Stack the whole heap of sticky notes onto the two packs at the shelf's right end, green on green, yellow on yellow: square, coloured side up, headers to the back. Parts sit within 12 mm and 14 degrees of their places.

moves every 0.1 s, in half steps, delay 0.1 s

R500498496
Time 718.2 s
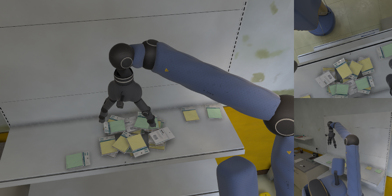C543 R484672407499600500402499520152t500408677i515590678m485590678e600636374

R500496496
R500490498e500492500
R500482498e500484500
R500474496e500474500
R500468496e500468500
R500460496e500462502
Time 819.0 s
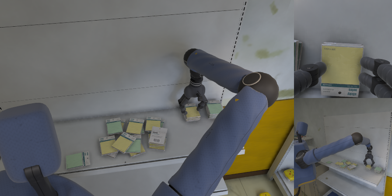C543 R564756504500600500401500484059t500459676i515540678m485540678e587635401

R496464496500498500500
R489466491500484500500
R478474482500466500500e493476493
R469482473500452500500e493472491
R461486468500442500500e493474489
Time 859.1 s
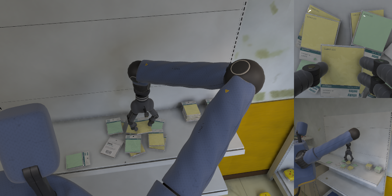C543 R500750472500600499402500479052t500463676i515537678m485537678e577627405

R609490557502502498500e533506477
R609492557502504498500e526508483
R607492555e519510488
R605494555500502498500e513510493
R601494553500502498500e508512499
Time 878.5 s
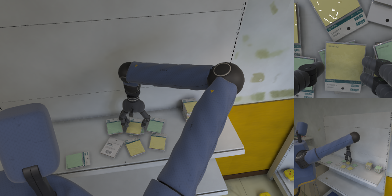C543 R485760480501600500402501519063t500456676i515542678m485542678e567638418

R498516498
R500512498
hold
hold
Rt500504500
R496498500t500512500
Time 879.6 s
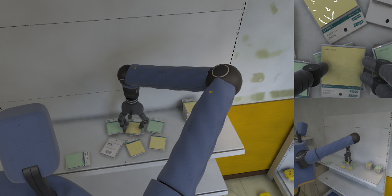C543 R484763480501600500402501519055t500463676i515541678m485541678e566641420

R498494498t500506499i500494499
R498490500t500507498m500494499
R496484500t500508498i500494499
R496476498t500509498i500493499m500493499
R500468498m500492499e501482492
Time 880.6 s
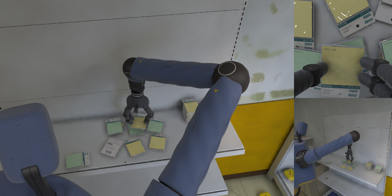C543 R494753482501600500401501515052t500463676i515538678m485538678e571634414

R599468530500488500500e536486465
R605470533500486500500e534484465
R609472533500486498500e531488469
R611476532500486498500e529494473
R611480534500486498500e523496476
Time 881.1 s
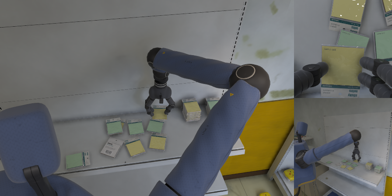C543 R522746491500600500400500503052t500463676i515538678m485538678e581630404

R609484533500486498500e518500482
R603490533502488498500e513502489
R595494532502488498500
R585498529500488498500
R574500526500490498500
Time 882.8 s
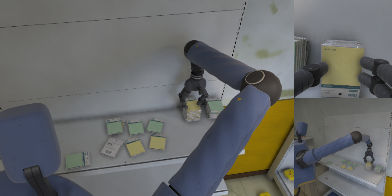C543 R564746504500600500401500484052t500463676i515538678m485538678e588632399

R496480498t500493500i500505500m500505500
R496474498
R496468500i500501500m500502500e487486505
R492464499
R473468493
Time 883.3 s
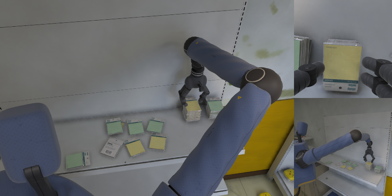C543 R564740504500600500401500484063t500456676i515542678m485542678e587629398

R451476487
R427486482498498500500
R412492479
R400500476e480498516
R390502475500498500500e478498518
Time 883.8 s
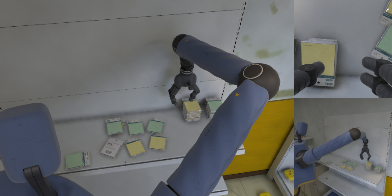C543 R548736500500600500401500483063t500456676i515542678m485542678e584626399

R384506472e473502523
R378510469e471506527
R377514469500498502500e466510533
R376514471e462510536
R374516471500498502500
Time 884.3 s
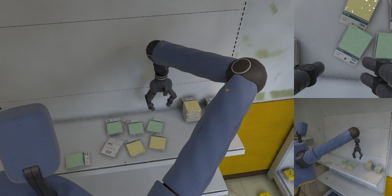C543 R517739493501600500402501482063t500456676i515542678m485542678e576624404

R374518471500498500500
R376518471500498500500
R380518472e446512541
R382518470500496502500
R388516472
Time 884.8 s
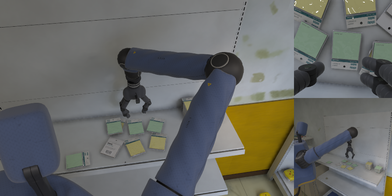C543 R484744487501600500402501481063t500456676i515542678m485542678e563626415

R396514475
R406514476e444512532
R422510480500498500500
R439508486
R465504490
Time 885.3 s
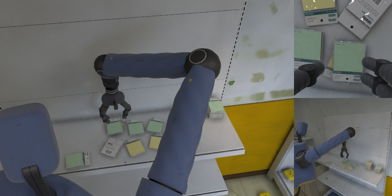C543 R460748481501600501402502479063t500456676i515542678m485542678e547628424

R486500495
hold
hold
hold
hold
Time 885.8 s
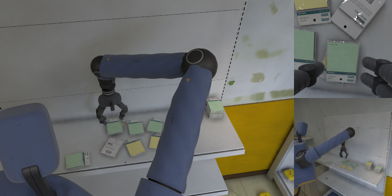C543 R458749480501600501402501479063t500456676i515542678m485542678e545629425

R496508500
R496520500
R496532498
R498538498
R498536498
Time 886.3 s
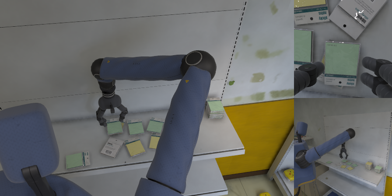C543 R457754480501600500402501478063t500456676i515542678m485542678e545632427

R498532498
R496526498
R496520498
R496514500e500510504
R496510500e498506504
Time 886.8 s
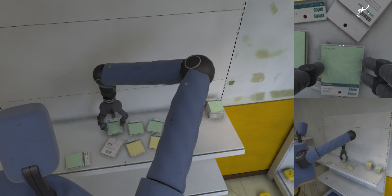C543 R457762480501600500402501479063t500456676i515542678m485542678e545638429

R496506498
hold
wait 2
Rt500508500i500492500m500492500
Rt500512500i500488500m500488500
Rt500512500i500501500m500501500
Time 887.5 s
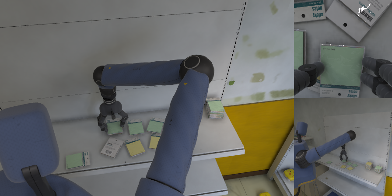C543 R457763480501600501402501478061t500457676i515541678m485541678e545638429

R498502500t500502500i500499500m500499500
Rt500505498i500496499m500496499
Rt500508497i500491498m500491498
Rt500509497m500491498
Ri500492499
R498502498
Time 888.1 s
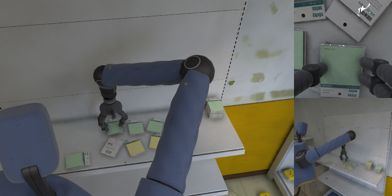C543 R457763480500600500402500478052t500462676i515537677m485537677e545638429

hold
R498500498
R498498498
R498494498
R498488498
R496480500
R496472500
R508468497
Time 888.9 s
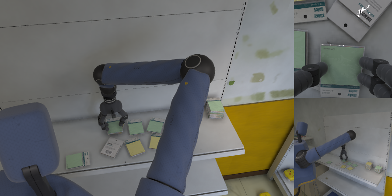C543 R458761480501600501402501479052t500462676i515537678m485537678e545637429

R530468497500502500500
R557470498
R575470498498502500500e556482466
R587470497498502500500e562480460
R597470496500504500500e569484455
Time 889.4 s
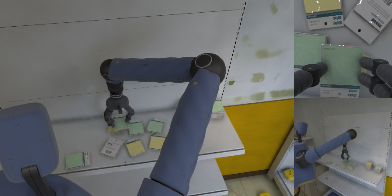C543 R469753480501600500402501480052t500462676i515537678m485537678e554632422

R603470497e573486451
R609472495e574488447
R613472498498504498500e572490447
R617472498e568492445
R619474500500504498500e566494442
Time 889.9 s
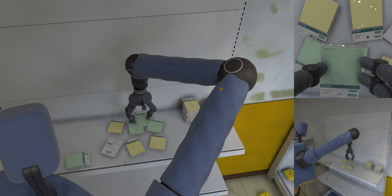C543 R497746479500600500402500482052t500462676i515537678m485537678e574628408

R621476498500504500500e564496440
R621476498e558496444
R623476501500504498500e554498445
R620480502e547500451
R618480504500504498500e541502454
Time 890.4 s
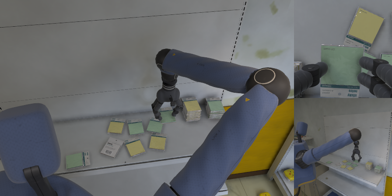C543 R531740479500600500401500485052t500462676i515537678m485537678e591626392

R618482506e536504460
R618486508500504498500e530506467
R613488512500504498500e523508476
R607490517500504498500e518512486
R600494524500504498500e508510497
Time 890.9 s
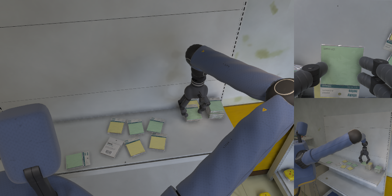C543 R564737481499600500401499489052t500462676i515537678m485537678e600626380

R593500532
R582506545500502498500
R568512559500504498500
R555520570
R543526575502502496500e459532570
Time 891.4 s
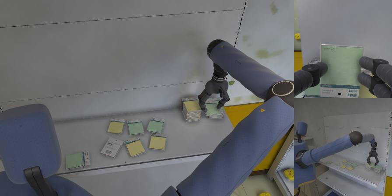C543 R588738491499600499400499491052t500462676i515537678m485537678e600630384

R533532570502502496500e459536568
R522528561e461538564
R512524541502502498500e471534549
R502516518
R498510502
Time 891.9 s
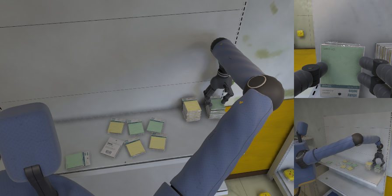C543 R598746508499600499400499493052t500462676i515537678m485537678e590637399

R496504498
R494502497
R494500499
hold
hold
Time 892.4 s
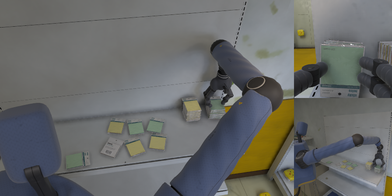C543 R598748508500600500400500493052t500462676i515537678m485537678e591638399

hold
hold
hold
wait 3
Rt500509498i500493499m500493499
R496496498t500505499i500497499m500497499
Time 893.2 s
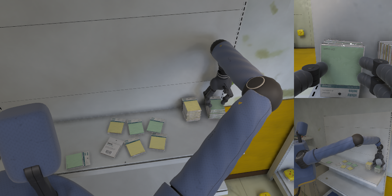C543 R598748508500600500400500493052t500462676i515537678m485537678e591638399

R496492498t500498500i500502500m500502500
R496486498t500494500i500505500m500505500
R496480498i500506501m500505501
R496474498i500504501
R496466498i500501500
R492462497500498500500
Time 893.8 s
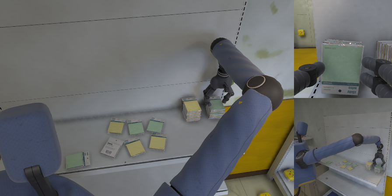C543 R598745508500600500400500493062t500457676i515542678m485542678e590637399

R477466490500488500500
R456474479500476500500
R437480471500464500500
R423486466498458500500
R414492461498452500500e495474487
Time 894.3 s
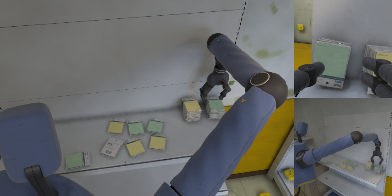C543 R590738505500600501403500477063t500456676i515542678m485542678e591630395

R404496458500450500500e495472485
R400500454500448500500
R396504451498444502500
R392508451498442502500
R389512450500442502500
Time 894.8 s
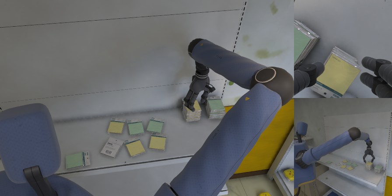C543 R565738494501600500424501435063t500456676i515542678m485542678e590622390

R385514450500442502500e485486505
R385516448498442502500e479484510
R385518448498442502500e476488516
R385522448500442502500
R385524450500440502500
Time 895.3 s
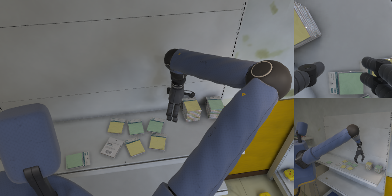C543 R536743481501600500469501405063t500456676i515542678m485542678e585617391

R385524448500440502500
R385526448498442502500e461494532
R387526448498442502500
R387524450500442502500
R387526450500442502500
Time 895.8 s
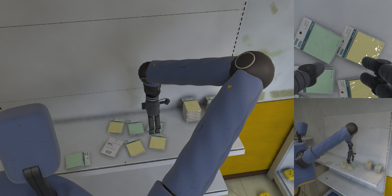C543 R506750468501600500523500403063t500456676i515542678m485542678e575614399

R392526451500444500500e444500540
R394524453500444502500e438498540
R398522455500446502500
R404520458500448502500
R414520459500450502500
